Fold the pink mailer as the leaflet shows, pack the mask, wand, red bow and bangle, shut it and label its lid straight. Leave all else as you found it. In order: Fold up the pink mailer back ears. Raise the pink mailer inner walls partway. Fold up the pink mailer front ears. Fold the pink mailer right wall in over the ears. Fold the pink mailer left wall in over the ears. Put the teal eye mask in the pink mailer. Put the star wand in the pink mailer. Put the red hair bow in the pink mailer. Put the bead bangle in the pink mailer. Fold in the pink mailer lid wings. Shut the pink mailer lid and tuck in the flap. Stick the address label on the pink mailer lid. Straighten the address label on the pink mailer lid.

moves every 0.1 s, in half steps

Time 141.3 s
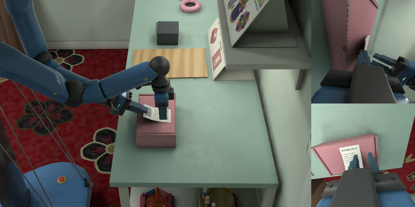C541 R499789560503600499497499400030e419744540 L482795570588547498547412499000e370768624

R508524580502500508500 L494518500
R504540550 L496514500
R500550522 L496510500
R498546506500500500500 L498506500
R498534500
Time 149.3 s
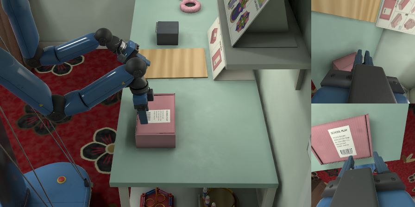C541 R481786550510600500497500400060e403756537 L484785633577564497564423498010e362769634

R498490392500500488500
R498490404500500488500
R498492418498500488500
R498492432498500492500
R500494450498500494500
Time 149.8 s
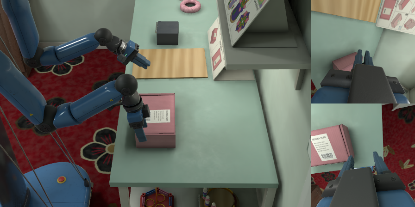C541 R480784528519598500498500400060e397760527 L484785633577564497564423498010e362769634

R500496472
hold
R500500500
hold
L500500500500500500540
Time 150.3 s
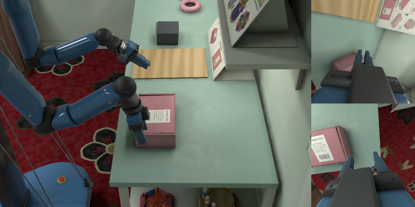C541 R480783524520598499498500400060e396761526 L484785633577564497564423498010e362769634

L500500500500500500540
L500500500500500500540
L500500500500500500540
L500498500500500500531
hold
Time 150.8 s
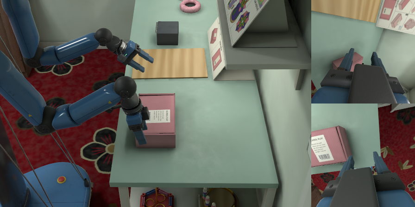C541 R480783524520598499498499400060e396761526 L484785633577564497564423498060e362769634

hold
L498500500
hold
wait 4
L498498500
hold
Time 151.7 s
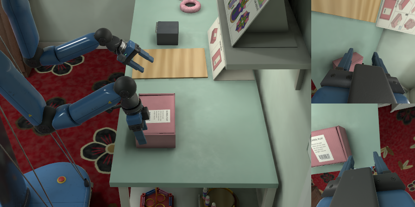C541 R480783524520598499498499400060e396761526 L483785633577564497564423498060e362769634

hold
hold
hold
hold
hold
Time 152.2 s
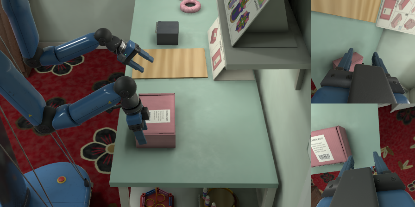C541 R480783524520598499498499400060e396761526 L483785633577564497564423498060e361769634

hold
hold
hold
hold
hold
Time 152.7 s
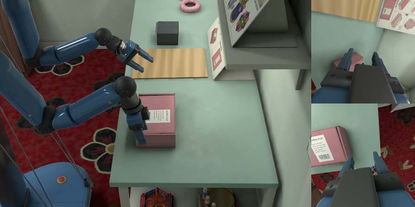C541 R480783524520598499498499400060e396761526 L483785633577564497564423498060e361769634

done
